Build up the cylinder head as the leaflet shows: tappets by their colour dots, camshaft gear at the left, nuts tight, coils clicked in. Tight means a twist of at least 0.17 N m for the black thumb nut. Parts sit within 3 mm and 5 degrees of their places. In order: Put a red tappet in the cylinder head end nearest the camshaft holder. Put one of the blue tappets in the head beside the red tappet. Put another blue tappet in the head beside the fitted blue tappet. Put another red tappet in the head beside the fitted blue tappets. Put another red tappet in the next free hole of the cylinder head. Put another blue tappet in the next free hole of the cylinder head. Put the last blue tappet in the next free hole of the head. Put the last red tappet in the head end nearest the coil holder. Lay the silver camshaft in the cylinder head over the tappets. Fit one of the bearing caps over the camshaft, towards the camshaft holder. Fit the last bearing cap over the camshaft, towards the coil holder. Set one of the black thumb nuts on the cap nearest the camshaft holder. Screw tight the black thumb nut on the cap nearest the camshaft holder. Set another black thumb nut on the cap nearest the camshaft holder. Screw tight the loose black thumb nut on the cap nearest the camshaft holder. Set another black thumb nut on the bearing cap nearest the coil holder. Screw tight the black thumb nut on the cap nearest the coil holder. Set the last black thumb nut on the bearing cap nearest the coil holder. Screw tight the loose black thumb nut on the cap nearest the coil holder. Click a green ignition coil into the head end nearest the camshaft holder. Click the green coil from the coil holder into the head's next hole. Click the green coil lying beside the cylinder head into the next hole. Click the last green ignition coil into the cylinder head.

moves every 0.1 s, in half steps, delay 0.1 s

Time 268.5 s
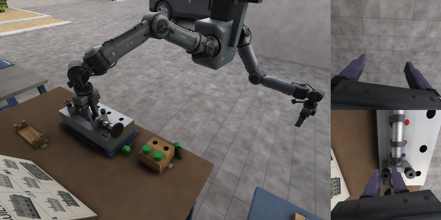C538 R421627397500600500531500595030e489543448 L729698473500600500568500574094e669648541

R500500500500394500500
R500500500500394500500
R500500500500396500500
R498500499498396499500
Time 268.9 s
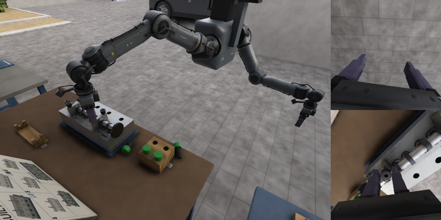C538 R421627397500600501453499588030e490542446 L729698473500600500568500574094e669648541

R498500499498394499500
R500500500500394500500e497518488
R500500500500396500500
R503500500501396498500
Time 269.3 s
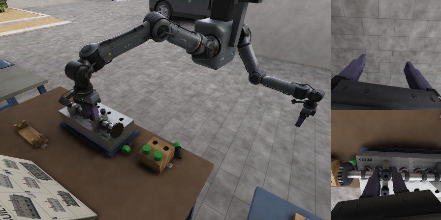C538 R420627397500600500403500526030e490545444 L729698473500600500568500574094e669648541

R503500500501396498500
R500502500498394499500
R500500500498394499500
R500500500500396500500
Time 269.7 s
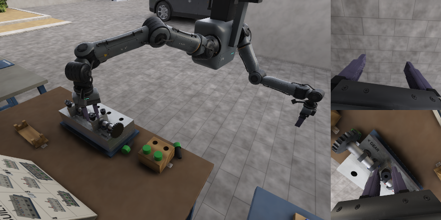C538 R421627397500600500415500448030e489549443 L729698473500600500568500574094e669648541

R500500500500396500500e494512501
R501502498501396498500e499500502
R500500500501394498500e500496503
R500500500500402500500
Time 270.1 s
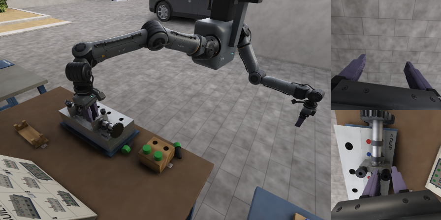C538 R421627397500600500478500402030e487552443 L729698473500600500568500574094e669648541

R500500500500440500500
R500500500500480500500
hold
R500500500500500500482
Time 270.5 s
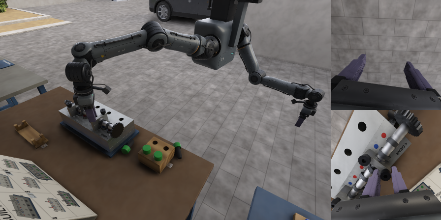C538 R421627397500600500525500403030e487553443 L729698473500600500568500574094e669648541

hold
hold
hold
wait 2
R501500498500508500500
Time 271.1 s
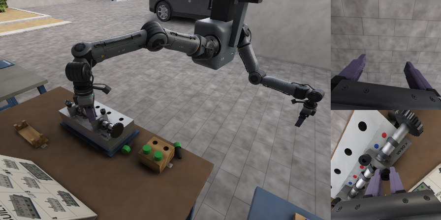C538 R421627397500600500525500403021e487553443 L729698473500600500568500574094e669648541

R500500500500546500500
R500500500500584500500
R501500498500602500500
R501500498500606500500
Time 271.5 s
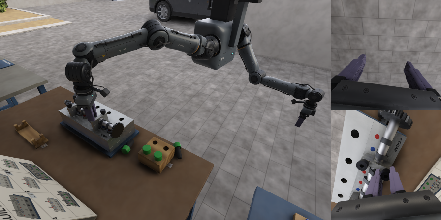C538 R421627397500600501492501400021e488551443 L729698473500600500568500574094e669648541

R500500500500606500500
R500500500500604500500
R500500500500604500500
R501500498499606502500
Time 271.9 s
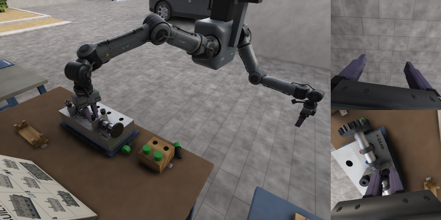C538 R421627397500600501422501437021e490546444 L729698473500600500568500574094e669648541

R501500498500606500500
R500500500500604500500
R500500500499604502500
R500500500500606500500
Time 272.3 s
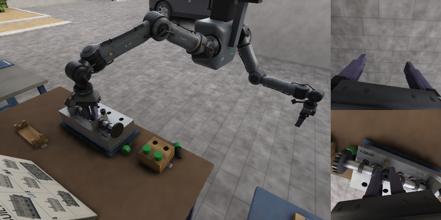C538 R420627397500600500401500513021e490543446 L729698473500600500568500574094e669648541

R501500498500606500500
R501500498500606500500
R501500498500604500500
R500500500500604500500
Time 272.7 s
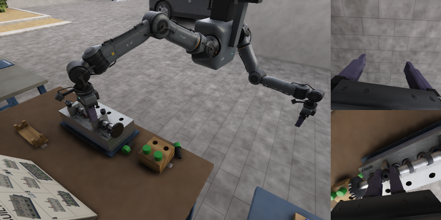C538 R420627397500600500442500581021e489543448 L729698473500600500568500574094e669648541

R501500498500606500500
R501500498500606500500
R501500498500604500500
R501500498500604500500
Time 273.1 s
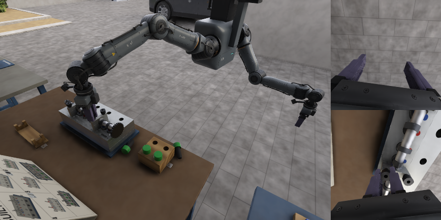C538 R420627397500600500519500598021e487545448 L729698473500600500568500574094e669648541

R501500498500606500500
R501500498500606500500
R501500498500604500500
R501500498500604500500
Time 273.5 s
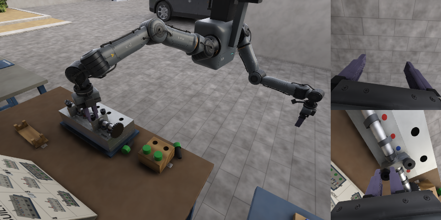C538 R420627397500600500584500554021e486550447 L729698473500600500568500574094e669648541

R501500498500606500500
R501500498500606500500
R501500498500606500500e506526479
R501500498500606500500e502512491
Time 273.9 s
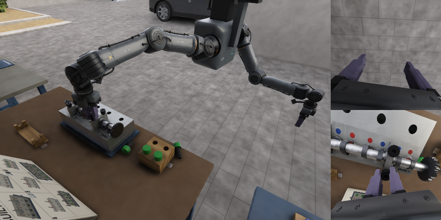C538 R421627397500600500597500476021e485558443 L729698473500600500568500574094e669648541

R500500500500604500500e501500498
R500500500500604500500e501500498
R500500500500606500500e505510491
R500500500500606500510
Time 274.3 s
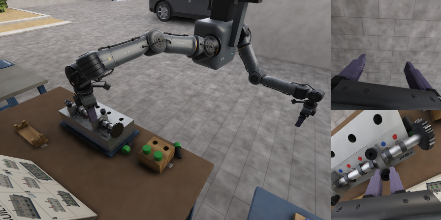C538 R421627397500600500550500413021e485559442 L729698473500600500568500574094e669648541

R500500500500606500509
R500500500500598500500
R500500500500560500500
R500500500500520500500
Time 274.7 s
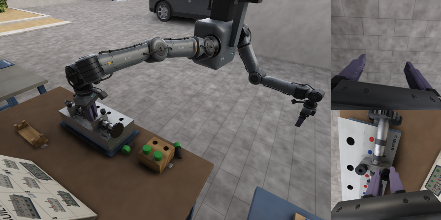C538 R421628397500600500473500404021e487566437 L729698473500600500568500574094e669648541

hold
hold
hold
hold
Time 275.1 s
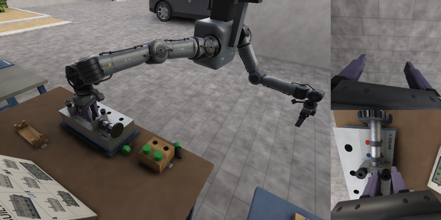C538 R421628397500600500465500406030e487567437 L729698473500600500568500574094e669648541

hold
R500500500500456500500
R500500500500410500500
R500500500500394500500
R500500500500394500500
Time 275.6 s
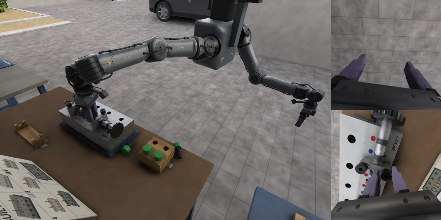C538 R421628397500600500498500400030e486564438 L729698473500600500568500574094e669648541

R501498498500394500500e495456526
R500498500500394500500
R500500500500396500500
R500500500500396500500
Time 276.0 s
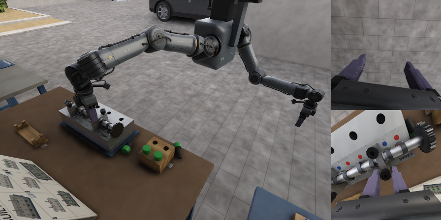C538 R421627397500600500571500430030e485555444 L729698473500600500568500574094e669648541

R500500500500396500500
R500500500500394500500
R500498500500394500500
R500498500500396500500
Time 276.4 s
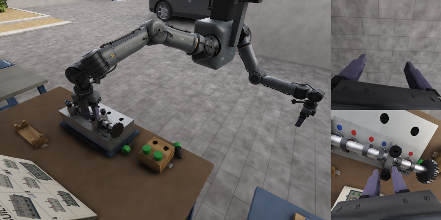C538 R421628397500600501600500504030e486549447 L729698473500600500568500574094e669648541

R500500500500396500500
R500502500500396500500
R498500499500396500500
R498498499498394499500
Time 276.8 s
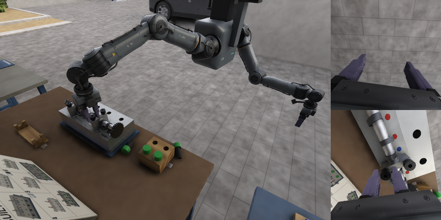C538 R421628397500600501567499575030e488545448 L729698473500600500568500574094e669648541

R500500500498394499500
R500500500500396500500
R500500500500396500500
R500500500500394500500
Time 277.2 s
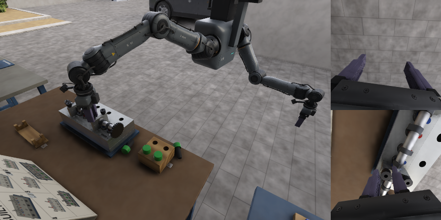C538 R421628397500600501491499600030e489543447 L729698473500600500568500574094e669648541

R500500500500394500500
R500500500500396500500
R500500500498396499500e500514490
R500500500498394499500
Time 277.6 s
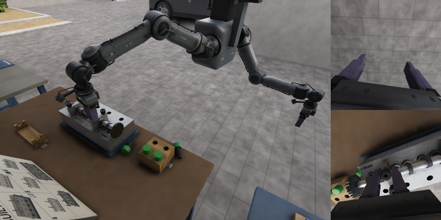C538 R421627397500600501422499562030e490543446 L729698473500600500568500574094e669648541

R500500500501394498500
R501500498501396498500
R501500498498396499500
R500500500498396499500
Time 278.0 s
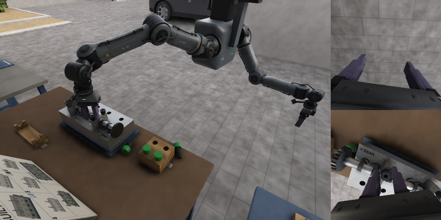C538 R421627397500600501401500486030e490547443 L729698473500600500568500574094e669648541

R500500500500396500500
R500500500500394500500
R500500500501394498500e494512501
R502502501501396498500e499502502
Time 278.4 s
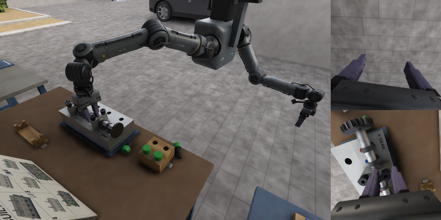C538 R420627397500600500442500419030e488552443 L729698473500600500568500574094e669648541

R503500500500396500500e500500500
R500500500500402500500e500500500
R500500500500438500500
R500500500
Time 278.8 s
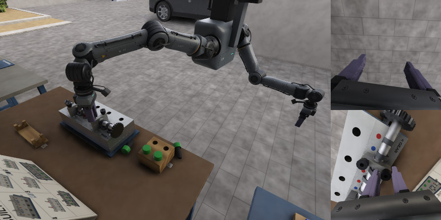C538 R421627397500600501516501401030e487552443 L729698473500600500568500574094e669648541

hold
R500500500500500500482
hold
hold
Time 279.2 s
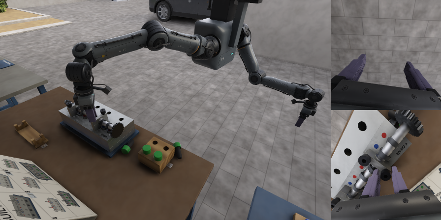C538 R421627397500600500526500403030e487552443 L729698473500600500568500574094e669648541

hold
hold
hold
R500500500500508500500
R500500500500546500500
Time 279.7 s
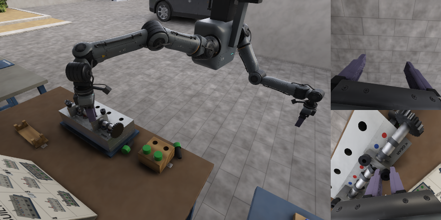C538 R421627397500600500525500403022e487552443 L729698473500600500568500574094e669648541

R498500499500586500500
R498500499500602500500
R500500500500606500500
R500500500500606500500
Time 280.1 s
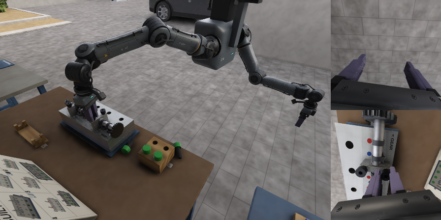C538 R421627397500600501462501407022e489549443 L729698473500600500568500574094e669648541

R500500500500604500500
R500500500500604500500
R500500500500606500500
R500500500499606502500
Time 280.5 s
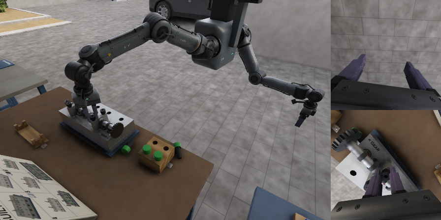C538 R421628397500600501407501464022e490545445 L729698473500600500568500574094e669648541

R500500500499604502500
R500500500500604500500
R500500500500606500500
R500500500500606500500
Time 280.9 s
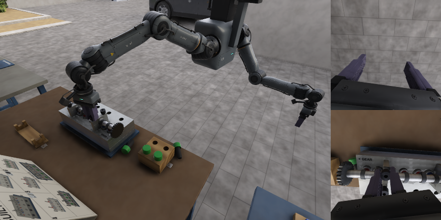C538 R420628397500600500409500542022e490543447 L729698473500600500568500574094e669648541

R502500501500604500500
R502500501500604500500
R503500500500606500500
R501500498500606500500
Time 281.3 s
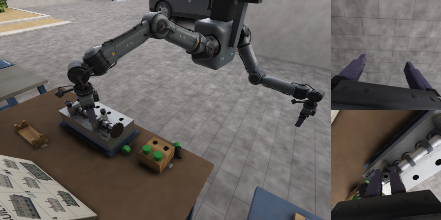C538 R420628397500600500468500595022e489543448 L729698473500600500568500574094e669648541

R501500498500606500500
R501500498500604500500
R501500498500604500500
R501500498500606500500
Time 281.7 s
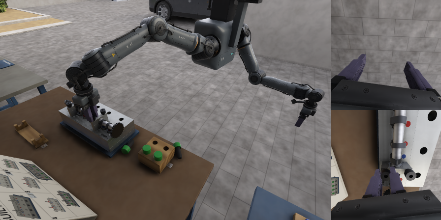C538 R420628397500600501547500588022e487547448 L729698473500600500568500574094e669648541

R501500498500606500500
R501500498500606500500
R501500498500604500500
R501500498499604502500
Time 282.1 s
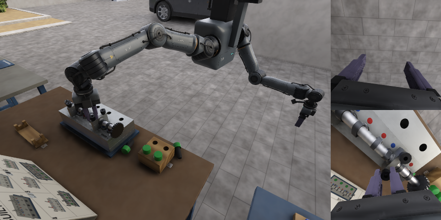C538 R420628397500600501597500526022e485553445 L729698473500600500568500574094e669648541

R501500498499606502500e502530481
R501500498500606500500e501518488
R500500497500604500500e501506496
R500500497500604500500e500500500
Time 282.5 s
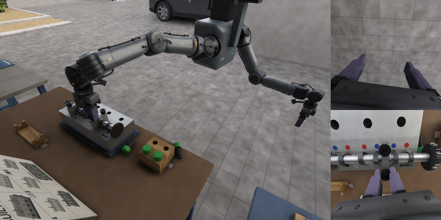C538 R421628397500600501585500448022e485559442 L729698473500600500568500574094e669648541

R500500497500606500500e498504499
R498500499500606500500
R498500499499606502510
R498500499499606502508
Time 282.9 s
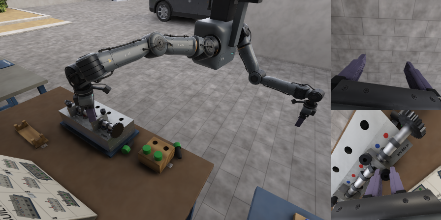C538 R421628397500600501521500402022e486561440 L729698473500600500568500574094e669648541

R498500499500598500500
R498500499500560500500
hold
R500500500
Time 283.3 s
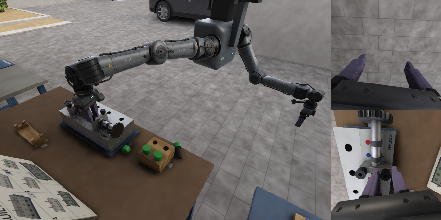C538 R421628397500600500465500406030e487568436 L729698473500600500568500574094e669648541

hold
R500502500500500500500
hold
R500500500
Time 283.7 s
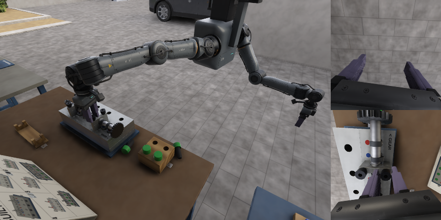C538 R421628397500600500465500406030e487568436 L729698473500600500568500574094e669648541

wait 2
R500500500500454500500
R500500500500410500500
R499498502500396500500e489444534
R500500500500394500500
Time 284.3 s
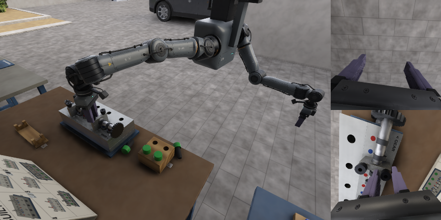C538 R421628397500600500498500400030e487565438 L729698473500600500568500574094e669648541

R500498500500394500500
R500500500500394500500
R500500500500394500500
R500500500500394500500
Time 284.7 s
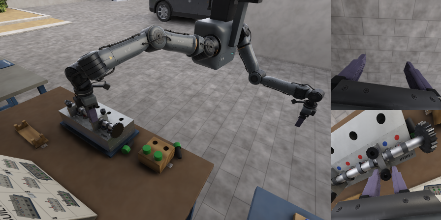C538 R421628397500600501571500430030e485555444 L729698473500600500568500574094e669648541

R500498500500394500500
R500498500500394500500
R500500500500396500500
R500500500500396500500
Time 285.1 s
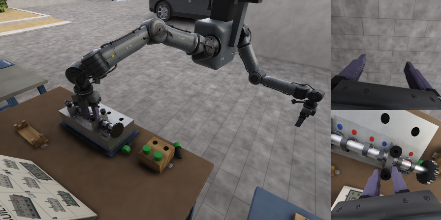C538 R421628397500600501600500505030e486548447 L729698473500600500568500574094e669648541

R500500500498394499500
R500500500498394499500
R500500500500396500500
R500500500500396500500
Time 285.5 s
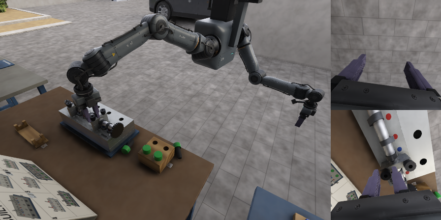C538 R421628397500600500565500576030e488544448 L729698473500600500568500574094e669648541

R498498499500394500500
R500500500500394500500
R500500500500394500500
R500500500498394499500
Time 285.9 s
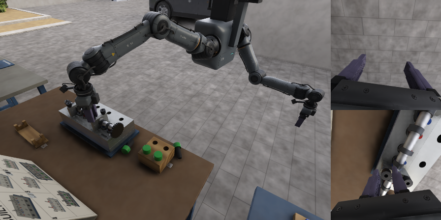C538 R421628397500600501490499599030e490543447 L729698473500600500568500574094e669648541

R500500500498396499500
R500500500500396500500
R500500497500394500500
R501500498500394500500
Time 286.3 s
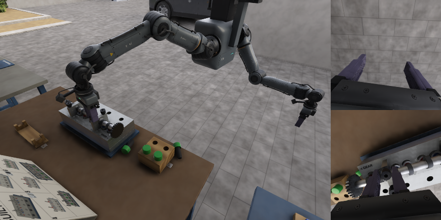C538 R421628397500600501421499561030e490543445 L729698473500600500568500574094e669648541

R500500500500394500500e495520491
R500500500500394500500
R502500501500394497500
R500500500500396497500
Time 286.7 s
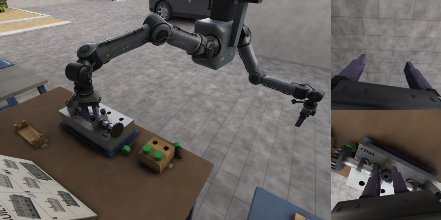C538 R421628397499600501401499484030e490547443 L729698473500600500568500574094e669648541

R500502500500396500500
R500502500500402500500
R500500500501440498500
R500500500501480498500
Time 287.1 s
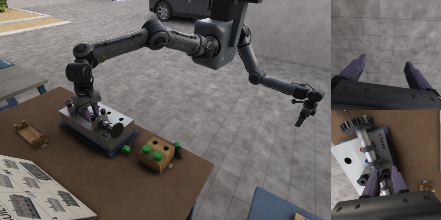C538 R421628397500600500442500419030e488552443 L729698473500600500568500574094e669648541

hold
R500500500500500500482
hold
hold
